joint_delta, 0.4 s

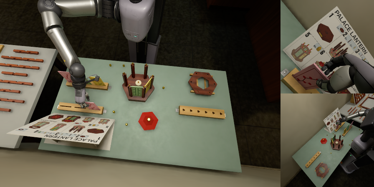R joints 116 41 48 103 -116 -36 64, 569 -102 165, 6 1 -100, 97 25 6, 20, tips 13 22 104, 20 55 105, 6 54 105, -8 34 55. Torso joints 767. Base. Camera 662 250 865, -34 -12 -93, -36 93 1

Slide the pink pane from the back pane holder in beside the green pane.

R483496498495475508519489t500504500i500494500m500492500r500500500 B500500500
